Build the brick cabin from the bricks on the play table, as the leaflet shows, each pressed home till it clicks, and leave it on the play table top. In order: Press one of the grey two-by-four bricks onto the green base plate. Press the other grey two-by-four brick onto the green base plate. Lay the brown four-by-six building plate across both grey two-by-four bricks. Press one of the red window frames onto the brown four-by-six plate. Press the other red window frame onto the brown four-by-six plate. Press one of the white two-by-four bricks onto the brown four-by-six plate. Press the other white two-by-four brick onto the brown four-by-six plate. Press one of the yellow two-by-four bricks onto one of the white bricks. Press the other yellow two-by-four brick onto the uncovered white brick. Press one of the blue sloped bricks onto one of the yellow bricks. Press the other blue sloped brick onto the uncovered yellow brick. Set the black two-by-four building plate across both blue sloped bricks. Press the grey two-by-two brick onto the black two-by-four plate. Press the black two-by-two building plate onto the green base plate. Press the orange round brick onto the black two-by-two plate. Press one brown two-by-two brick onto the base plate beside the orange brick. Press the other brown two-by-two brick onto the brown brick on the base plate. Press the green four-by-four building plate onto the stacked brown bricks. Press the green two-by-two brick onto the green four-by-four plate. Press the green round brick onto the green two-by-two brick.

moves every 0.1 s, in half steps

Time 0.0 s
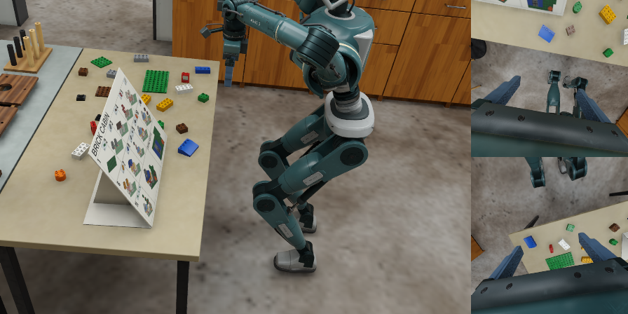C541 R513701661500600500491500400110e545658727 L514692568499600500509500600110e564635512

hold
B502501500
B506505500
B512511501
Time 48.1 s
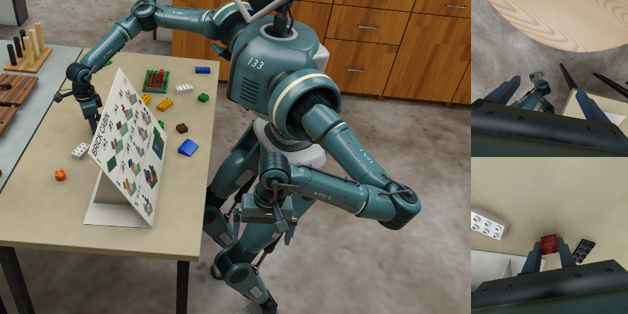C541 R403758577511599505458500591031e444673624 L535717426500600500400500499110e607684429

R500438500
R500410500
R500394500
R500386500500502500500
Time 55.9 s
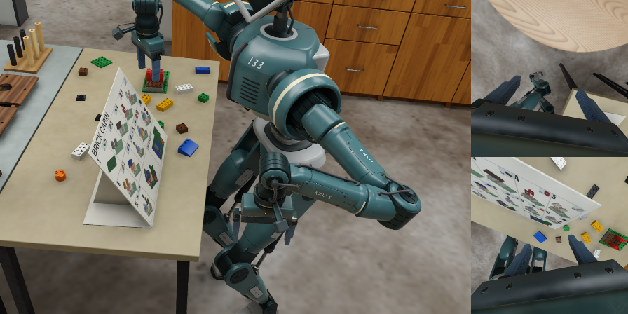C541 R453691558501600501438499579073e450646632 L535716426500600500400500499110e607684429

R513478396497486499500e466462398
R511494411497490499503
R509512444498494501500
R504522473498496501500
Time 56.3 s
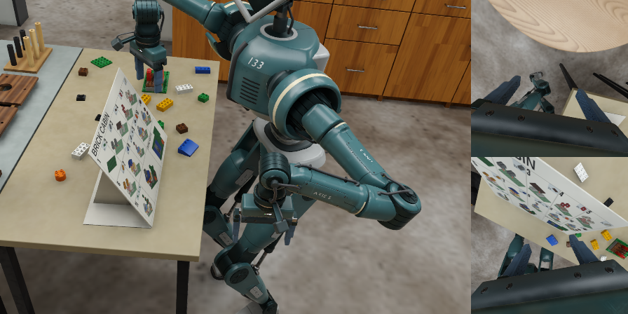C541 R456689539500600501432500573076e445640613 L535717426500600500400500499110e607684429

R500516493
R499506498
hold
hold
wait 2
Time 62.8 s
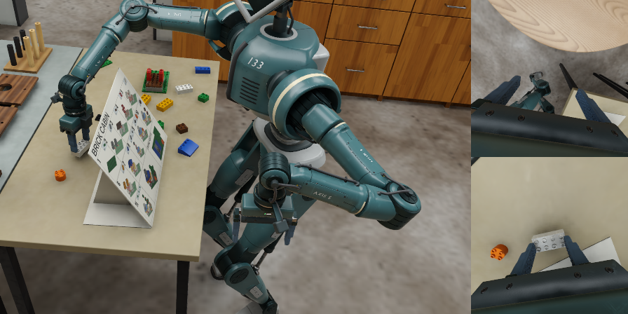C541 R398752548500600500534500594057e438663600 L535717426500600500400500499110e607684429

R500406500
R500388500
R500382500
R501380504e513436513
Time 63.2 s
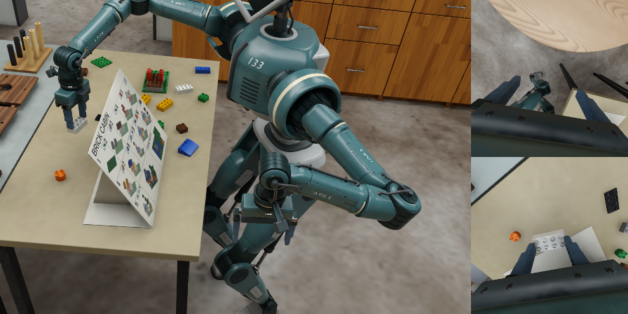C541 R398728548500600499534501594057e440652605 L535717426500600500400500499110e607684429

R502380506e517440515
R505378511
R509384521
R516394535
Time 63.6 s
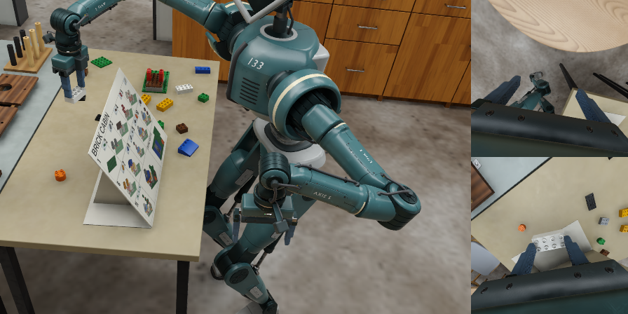C541 R400701551500600499534501594057e444639610 L535717426500600500400500499110e606684429

R523412549
R530452567502502499500
R537496578502508499500
R542528589500518500500
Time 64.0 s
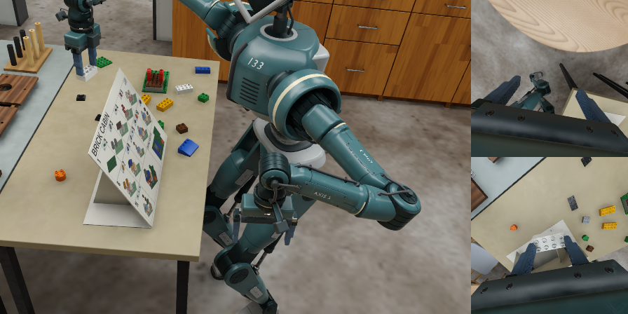C541 R407694566500600500538500593057e450636625 L535717426500600500400500499110e606684429

R547544596500526500500
R546550599502532499500e545552597
R548550598502538499500e550568594
R546550599500542500500e562572591
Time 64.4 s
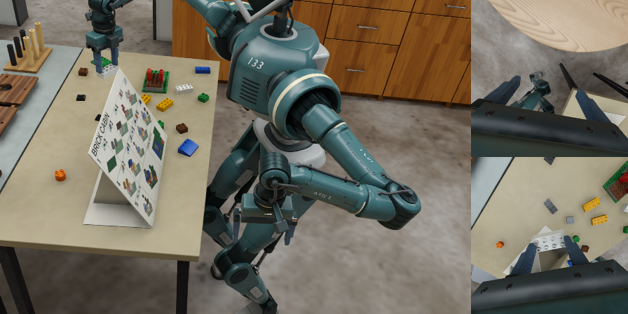C541 R418705588499600500561500580057e461647646 L535716426500600500400500499110e607684429

R546550599500544500500
R547552601502546499500
R546550599502546499500
R545550597500546500500
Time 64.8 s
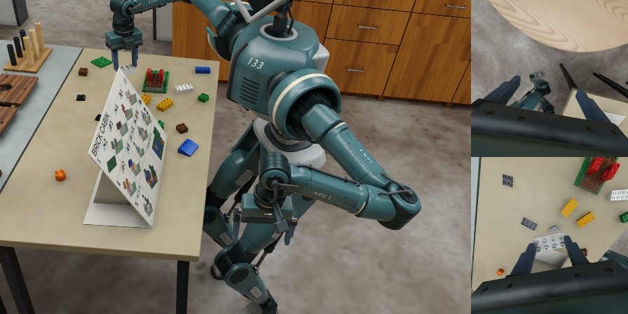C541 R428716610500600500584500554057e478664663 L535717426500600500400500499110e607684429

R546550599500546500500
R546550599500544500500e602560531
R546550599502542499500e603554521
R546552599502540499500
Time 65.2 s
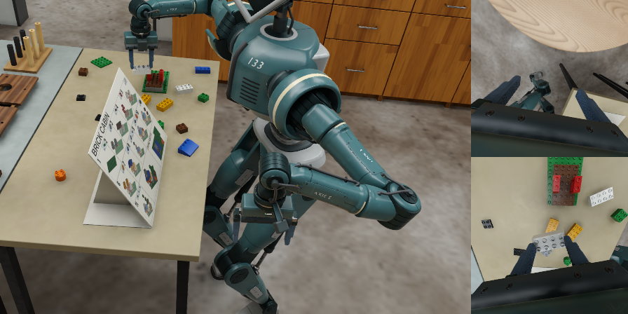C541 R439728632500600500597500523057e500678670 L535716426500600500400500499110e607684429

R544556596500536500500
R537564581500528500500
R529568562500522500500e557520496
R516558535502514499500e528516496
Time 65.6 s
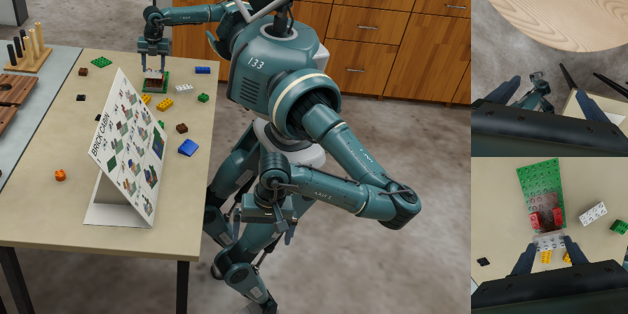C541 R447742648500600499600500503057e518685670 L535716426500600500400500499110e607684429

R505540511
R500520500501502502500
hold
hold
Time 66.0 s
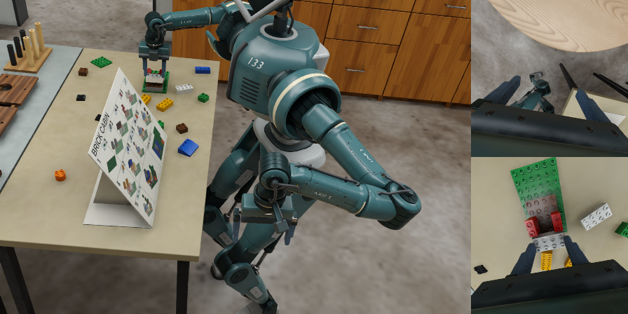C541 R447746648499600500600501501057e519686670 L535717426500600500400500499110e607684429

hold
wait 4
R499504506
R498508508501500497500
R499510506
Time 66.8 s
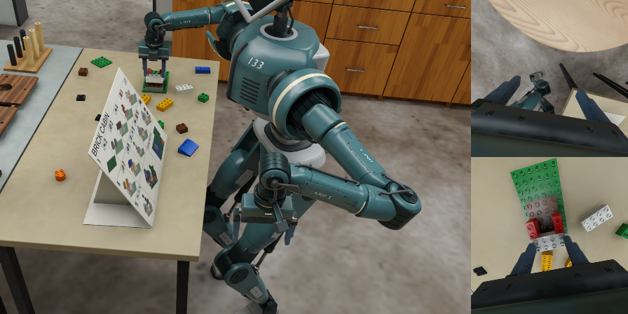C541 R447747649501600500600499502057e519686670 L535716426500600500400500499110e607684429

R498512501
R500512500
R500512500
R500516500
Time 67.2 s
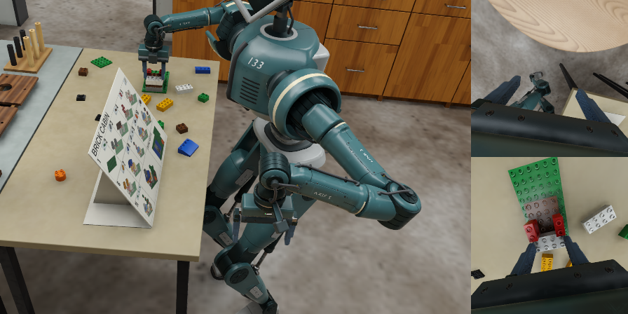C541 R446749649501600500600499502057e518685670 L535716426500600500400500499110e607684429

R500520500
R500524500
R501530502
hold
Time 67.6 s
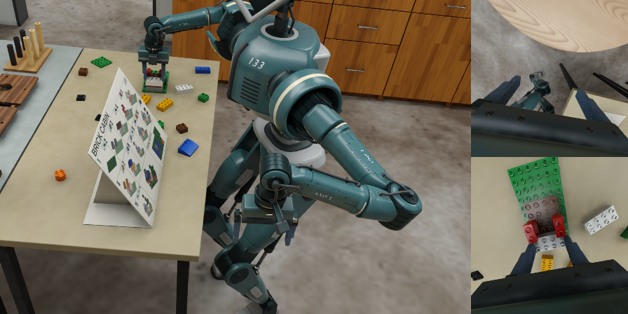C541 R446750649500600501600500502057e517685670 L536717426500600500400500499110e607684429

hold
hold
R500512500e503510498
R500500500497500499510
R500498500497500499508
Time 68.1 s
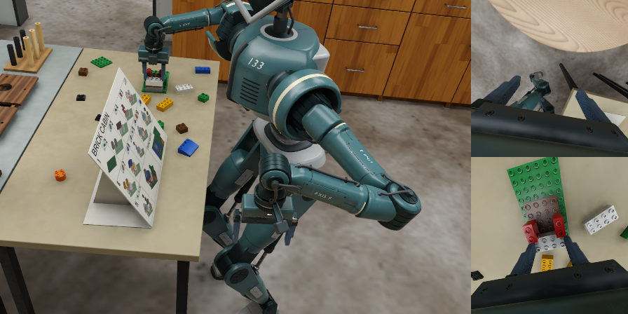C541 R446750649501600500600499502059e518686670 L535717426500600500400500499110e607684429

R500498500500500500500
hold
hold
hold
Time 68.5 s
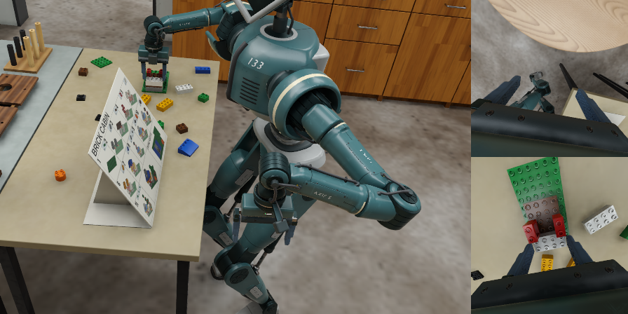C541 R446750649501600500600499502065e518686670 L535716426500600500400500499110e606684429

R500486500
R500470500
R502452499
R502438499e502502499
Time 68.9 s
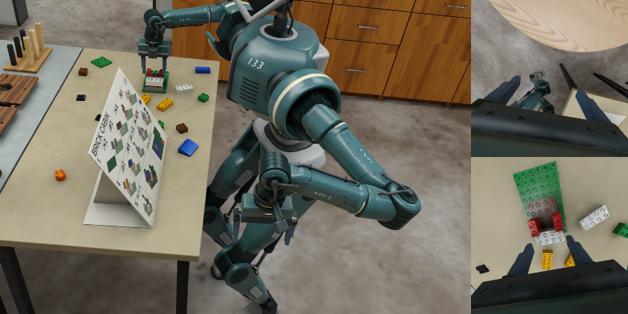C541 R447742649501600500600499502065e518685670 L535716426500600500400500499110e607684429

R500444500
R498464501
R500484500
R500496500
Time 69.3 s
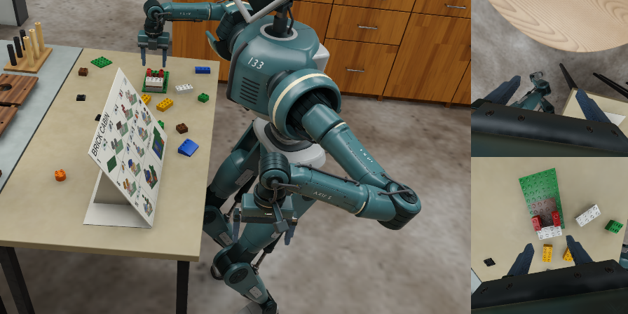C541 R446735649501600500600499502065e518685670 L535716426500600500400500499110e607684429

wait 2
R500500500 B500500499
B501498492
B503495478
B504491462
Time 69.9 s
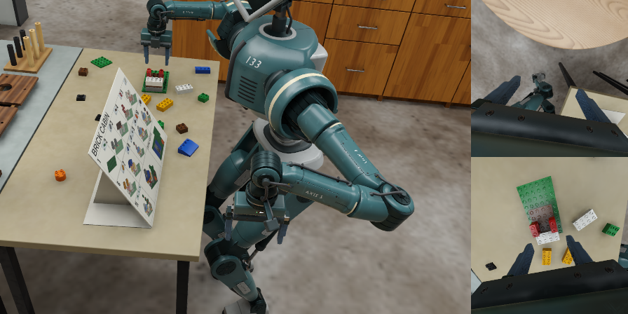C541 R450735655501600500600499497065e521685671 L529717428500600500400500504110e602684428

B506487448
B507485439
B507484433
B507483430
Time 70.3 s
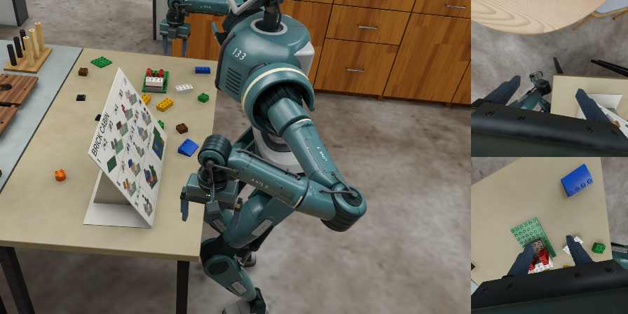C541 R467735677501600500598499478065e539685679 L501717439500600500403501523110e575684426

B508484431
B507485437
B506487446
B504490458
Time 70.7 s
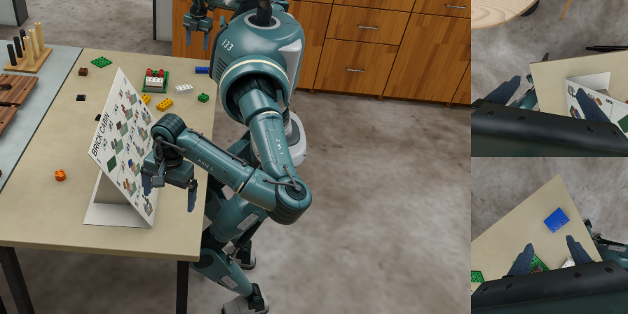C541 R487735695501600500592499461065e559685684 L477716455501600500408501540110e546684428

B503494473
B501498488
hold
hold
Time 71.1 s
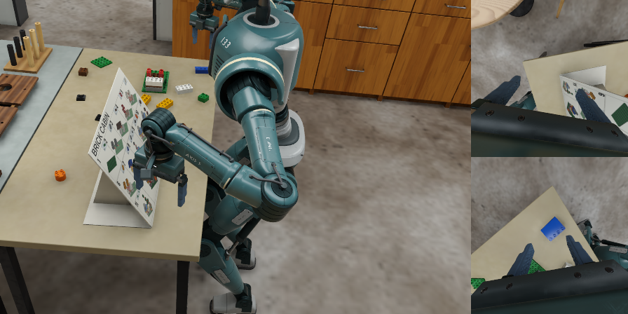C541 R491735697500600500591500458065e565685685 L473717458500600500410501543110e539684430

hold
hold
hold
hold
R500508500e500508500 L500508500e500508500
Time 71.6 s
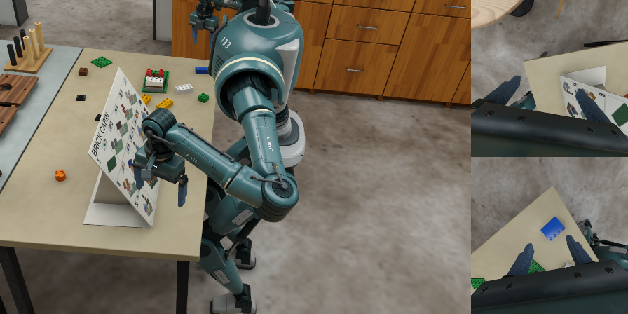C541 R491735697501600500591499458065e565685685 L473717458500600500410500543110e539684430

R500524500e500524500 L500524500e500524500
R500540500e500538500 L500540500e502538501
R500550500e500540500 L500550500e502542501
R500548500e500540500 L500548500e502542501
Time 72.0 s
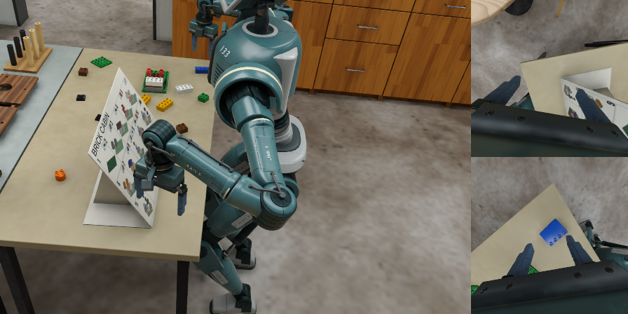C541 R491745697501600500591499458065e565691685 L473726458500600500410500543110e539691430

R500542500e500540500 L500542500e500540500
R500530500e500540500 L500530500e498538499
R500514500e500528500 L500516500e497526498
R500502500
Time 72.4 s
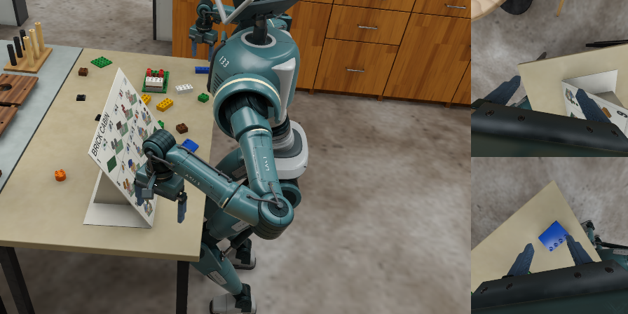C541 R491750697501600500591500458065e565699685 L473731458500600500410500543110e539699430

hold
L500500500
hold
R500500500
R499490495500496500500
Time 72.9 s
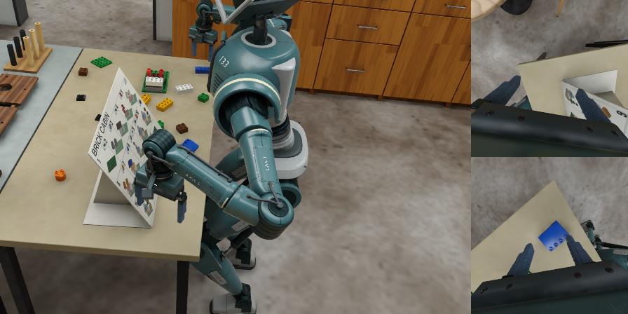C541 R491750697501600500591499458065e565699685 L473731458500600500410500543110e539699430

R495476485500490500504
R484472456500476500500
R473476424500462500508e478494513
R467484399500448500500e465490519
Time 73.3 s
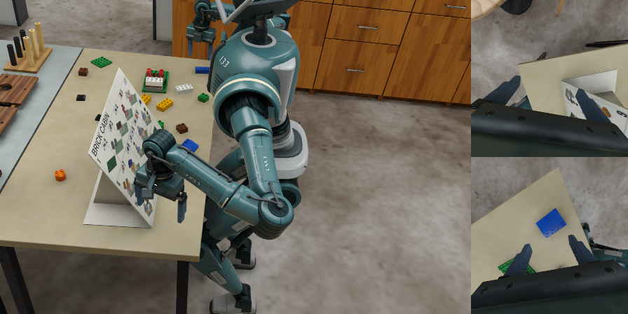C541 R488744688500600500597500474074e562698686 L473731458500600500410500543110e539699430

R462494387500436500505e450478526
R461502382498430499500e432468532
R462508384497432501500
R468524404497444501500
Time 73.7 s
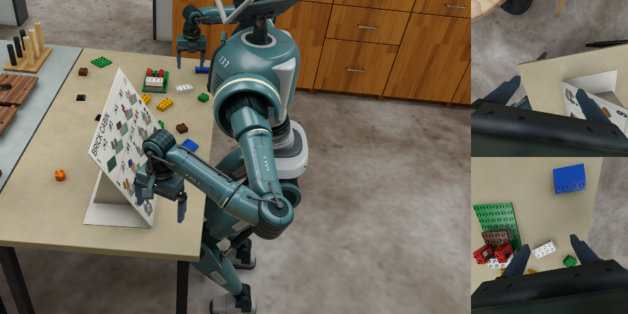C541 R479744663500600501597499524079e547691693 L473731458500600500410500543110e539699430

R476540427497460501500
R486546457497478501500
R496540484498492499503e474482505
R499524497e491490504
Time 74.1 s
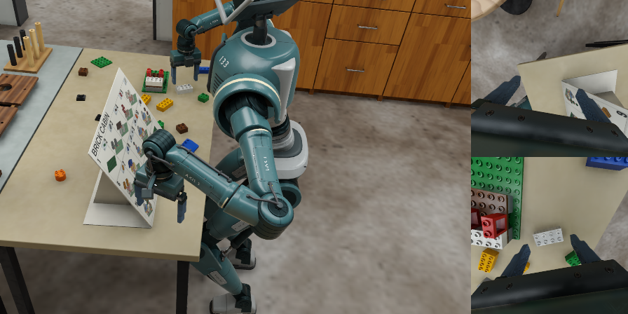C541 R476753653501600500590499543082e535684695 L473731458500600500410500543110e539699430

R499508502499500502500e500496500
hold
hold
hold
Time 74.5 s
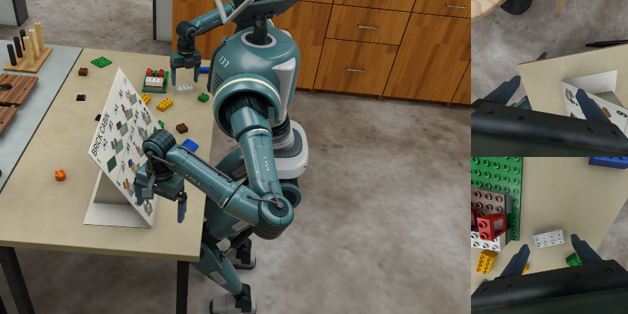C541 R475754653500600500590500543082e535684695 L473731458500600500410500543110e539699430

R500506500500500500497
R498514499500500500492
R497524498
R497530498
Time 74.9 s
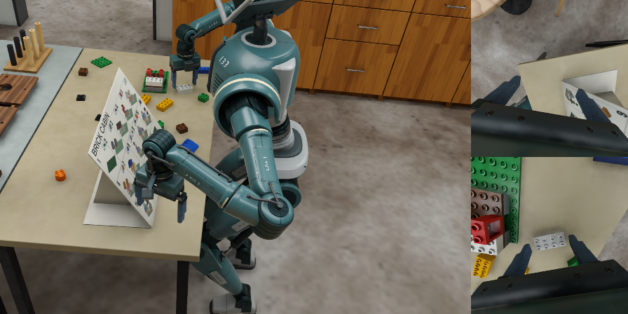C541 R475758653500600500590500543074e534683696 L473731458500600500410500543110e539699430

R498526499
R500518500500500500496
R500512500
R500506500500500500485
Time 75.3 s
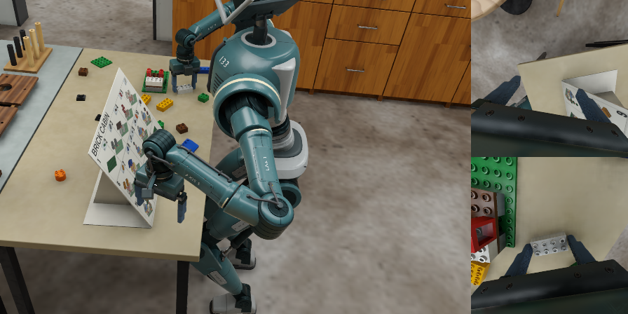C541 R475761653500600500590500543066e532683696 L473731458500600500410500543110e539699430

R500502500
R500502500
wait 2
R500488500500502500490
R499468502500504500500
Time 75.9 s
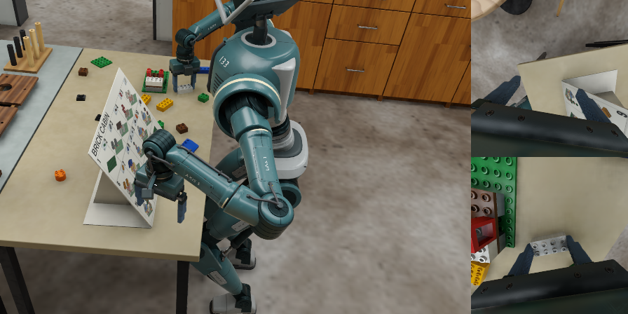C541 R475761653500600500590500543062e532683696 L473731458500600500410500543110e539699430

R492434505502508501500
R482410510500514500500
R462402522500520500500
R439406532501526498500
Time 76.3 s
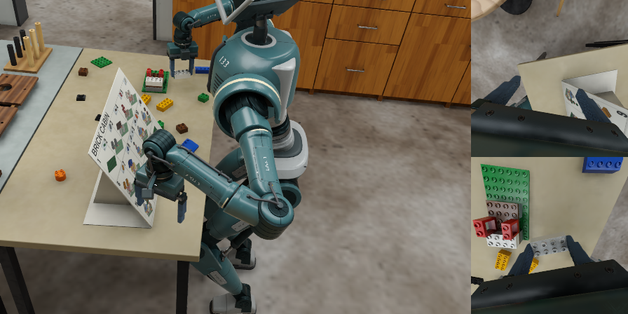C541 R470743655500600500594501533062e534683696 L473731458500600500410500543110e539699430

R420422541501528498500
R410448547500528500500
R419488543500524500500
R435526536500520500500
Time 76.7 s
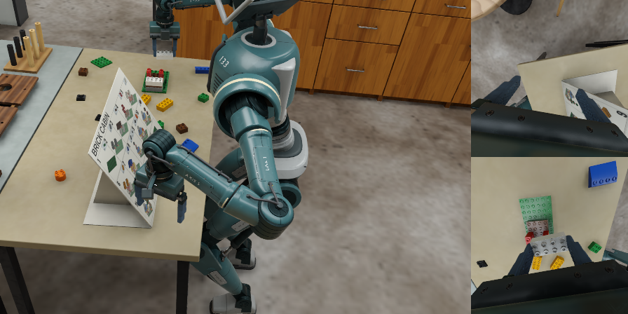C541 R453732664501600499599499514062e521678695 L473731458500600500410500543110e539699430

R455564525502518501500
R476586514502516501500
R490574506499510502500
R497548501499504502500
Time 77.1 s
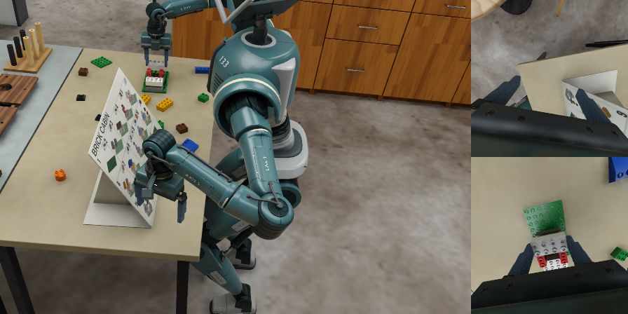C541 R446746668501600500600499502062e515678694 L473731458500600500410500543110e539699430

R500522500
hold
hold
hold
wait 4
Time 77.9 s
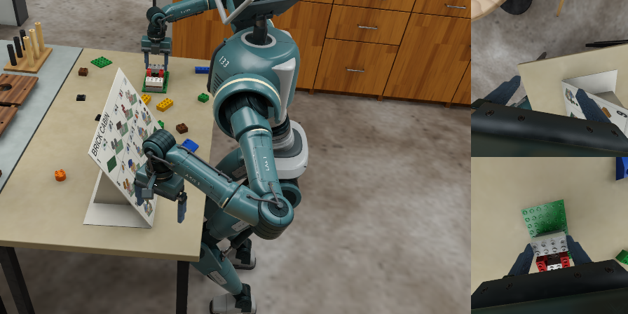C541 R446749668500600500600500502062e515679694 L473731458500600500410500543110e539699430

R499504490
R499508483
R498508487
R500508496
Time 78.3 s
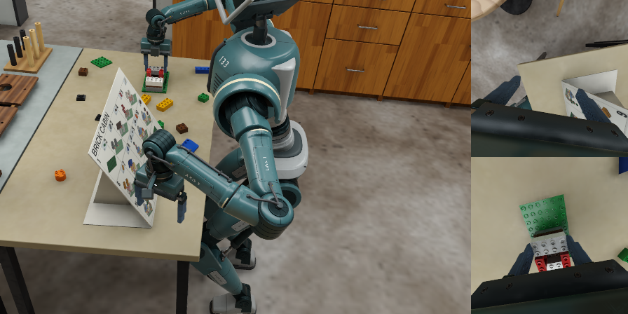C541 R446750666500600500600500502062e513679694 L473731458500600500410500543110e539699430

R500510500
R500512500
R500516500
R500520500
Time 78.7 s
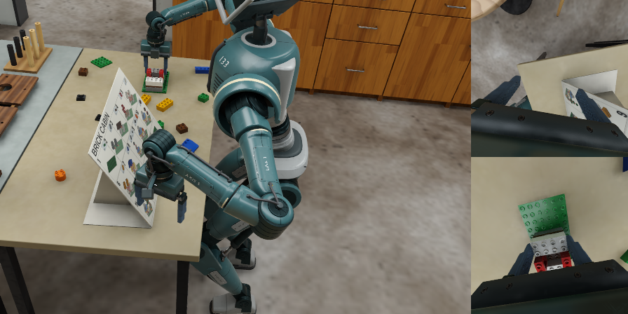C541 R446752666500600500600500502062e513679694 L473731458500600500410500543110e539699430

R500524500
R500530500499500497500
R500530500
hold
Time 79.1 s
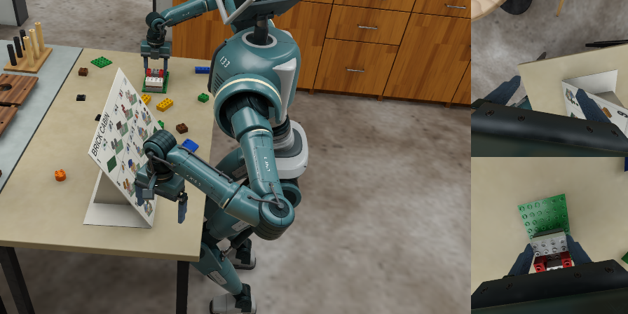C541 R446753666500600500600500502062e512679694 L474731458500600500410500543110e539699430

hold
R502514501
R502502501500500500510
R500500500500500500508
hold
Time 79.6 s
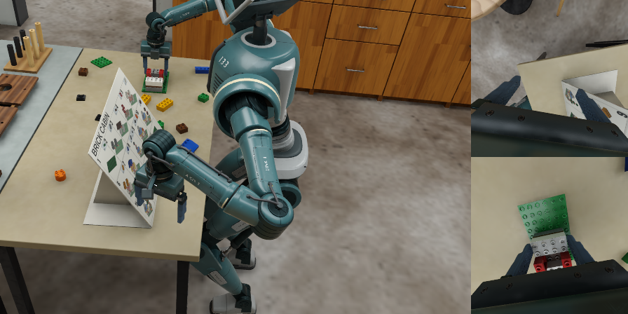C541 R446753666500600500600500502072e513680694 L473731458500600500410500543110e539699430

hold
hold
hold
hold
hold
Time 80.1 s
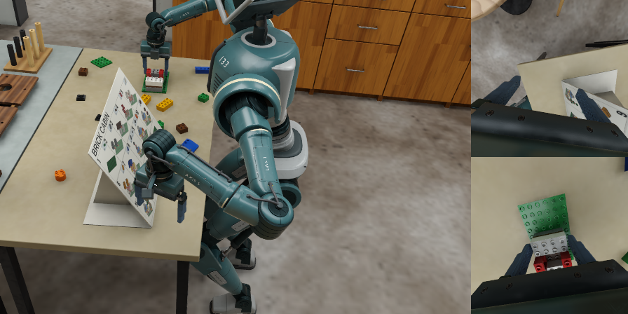C541 R446753666500600500600500502070e513679694 L473731458500600500410500543110e539699430

R500484500
R501462498500498500500
R501434494500492500500e509486501
R506416482500482500503e507482500
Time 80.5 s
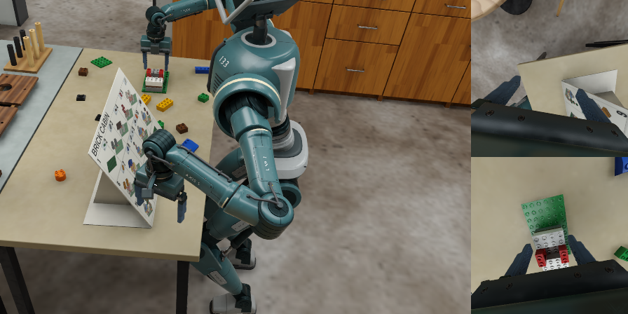C541 R446745665500600500600500504070e514678694 L473731458500600500410500543110e539699430

R517430452500466500500e497486498
R529456420501452498503e486488496
R534484395500438500500e470486492
R539504383500428500503
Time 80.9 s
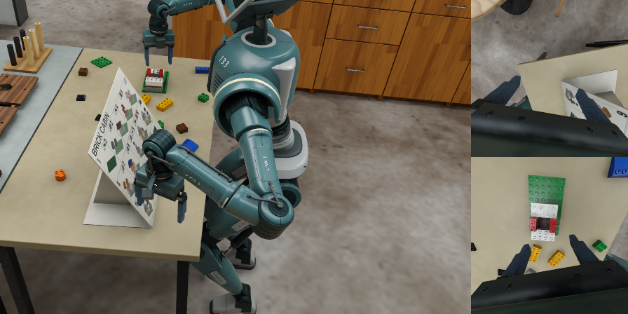C541 R451734649500600500592500538076e511675693 L473731458500600500410500543110e539699430

R541524383498426499500
R538540388498430499500
R529562415498444499500
R518578446498456499500
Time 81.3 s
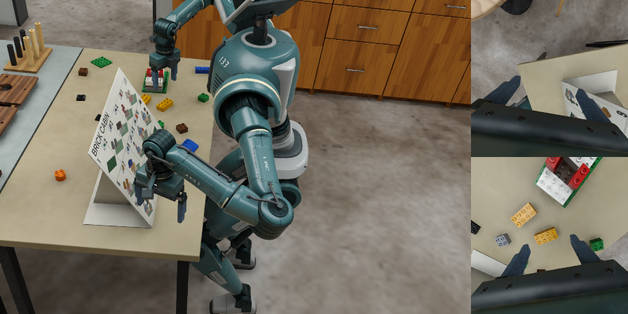C541 R459743626500600501562499578079e497674689 L473731458500600500410500543110e539699430

R509570473498474499500
R502548492497490501503e485508491
R500522500e496502495
R500506500
